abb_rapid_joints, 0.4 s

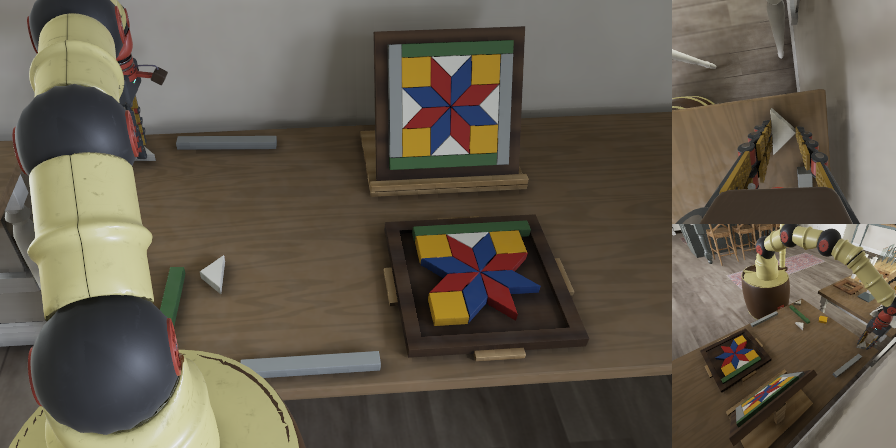R joints -11 61 15 43 0 60 -73, 825 153 33, -1 0 -100, 99 -10 -1, 38. Torso joints 237. Base. Camera -317 -177 870, 72 -6 -70, -8 -100 0
MoveAbsJ [-10.8,61.5,15.5,42.7,0.1,60.3,-73.3], vmax, fine, tool0;
g_MoveTo 37.9;
Set_torso [237.0];
Set_base [0.0,0.0,0.0];

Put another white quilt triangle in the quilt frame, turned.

MoveAbsJ [-10.6,58.3,15.7,44.6,0.3,61.1,-73.6], vmax, fine, tool0;
g_MoveTo 32.0;
Set_base [0.1,-0.1,0.0];
